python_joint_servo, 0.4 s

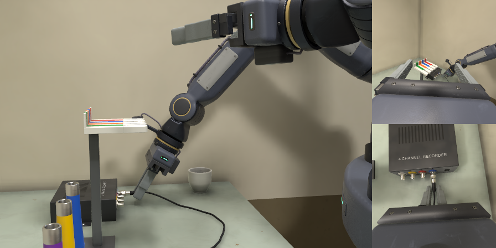R joints -32 68 -20 79 24 12 147, 618 53 28, 43 28 -86, 55 -84 1, 13. L joints 54 -18 -4 142 87 73 40, 348 297 351, 93 -37 -7, -37 -93 4, 110. Torso joints 526. Camera 163 800 302, 40 -91 -13, -91 -41 0
right.servo_j([-0.552, 1.185, -0.346, 1.386, 0.425, 0.213, 2.565])
right.gripper.move(0.013)
left.servo_j([0.946, -0.306, -0.076, 2.475, 1.510, 1.272, 0.703])
left.gripper.move(0.110)
torso.move(0.526)

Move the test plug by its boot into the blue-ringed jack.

right.servo_j([-0.550, 1.178, -0.344, 1.391, 0.424, 0.216, 2.562])
right.gripper.move(0.030)
left.servo_j([0.946, -0.305, -0.076, 2.474, 1.511, 1.271, 0.702])
